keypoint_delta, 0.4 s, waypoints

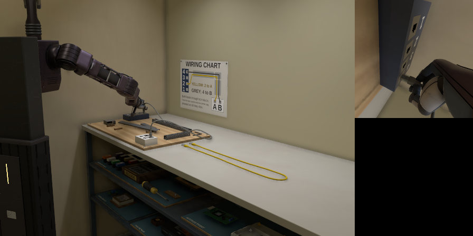R -185 368 2105, 75 40 53, -58 1 81, 0, tips 13 40 83, 16 39 93, 6 39 53, -9 36 47, -18 35 43. Base. Camera 1287, 0 20 98, 100 0 0

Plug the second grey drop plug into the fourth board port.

R501499499499502501498502501t506518489i507477470m500499500r500500499l501499501 B500500500
